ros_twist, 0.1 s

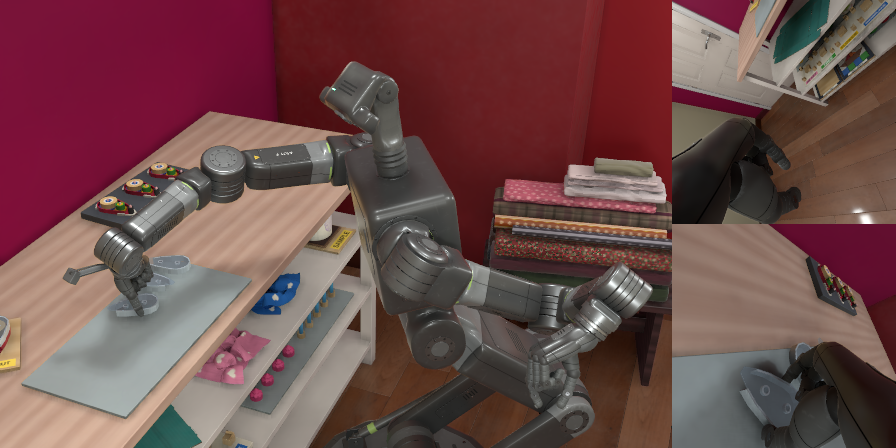R 584 -61 845, -21 -4 -98, 19 -98 0, 33, tips 15 13 124, 15 79 125, 7 43 73, -10 40 64, -21 39 58. L -121 465 921, 10 39 -91, -97 26 0, 12, tips 15 -27 124, 16 -65 126, 7 -44 74, -10 -40 66, -21 -39 59. Base. Camera 401 1533 1941, -13 -85 -51, -99 16 -1

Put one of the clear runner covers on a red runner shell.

right_twist: {linear: {x: 0.000, y: 0.000, z: 0.028}, angular: {x: 0.00, y: 0.00, z: 0.00}}
right_gripper: {position: 0.018}
right_thumb: {thumb_x: 0.000, thumb_y: 0.015, thumb_z: 0.000}
right_index: {index_x: 0.000, index_y: -0.021, index_z: 0.001}
right_middle: {middle_x: 0.000, middle_y: 0.001, middle_z: -0.013}
right_ring: {ring_x: 0.000, ring_y: 0.000, ring_z: -0.013}
right_little: {little_x: 0.006, little_y: 0.000, little_z: -0.013}
left_twist: {linear: {x: 0.000, y: 0.000, z: 0.000}, angular: {x: 0.00, y: 0.00, z: 0.00}}
left_gripper: {position: 0.012}
left_thumb: {thumb_x: 0.000, thumb_y: 0.000, thumb_z: 0.000}
left_index: {index_x: 0.000, index_y: 0.000, index_z: 0.000}
left_middle: {middle_x: 0.000, middle_y: 0.000, middle_z: 0.000}
left_ring: {ring_x: 0.000, ring_y: 0.000, ring_z: 0.000}
left_little: {little_x: 0.000, little_y: 0.000, little_z: 0.000}
cmd_vel: {linear: {x: 0.000, y: 0.000}, angular: {z: 0.00}}
